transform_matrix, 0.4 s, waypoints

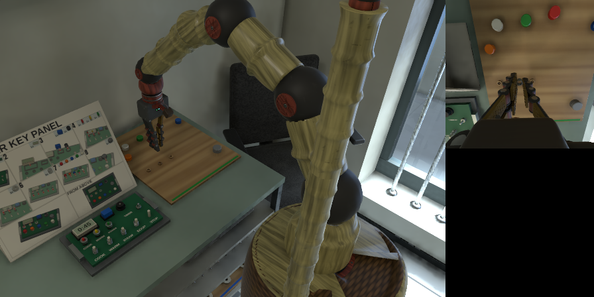R 689 -25 83, 0 0 -100, 0 -100 0, 11. Base. Camera -213 612 946, 53 -57 -63, -72 -70 2
matrix: 1.000 0.000 0.002 0.689 0.000 -1.000 -0.003 -0.025 0.002 0.003 -1.000 0.083; gripper: 0.011
base: 0.000 0.000 0.000

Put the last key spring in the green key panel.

matrix: 1.000 0.000 -0.006 0.572 0.000 -1.000 0.003 0.090 -0.006 -0.003 -1.000 0.084; gripper: 0.009
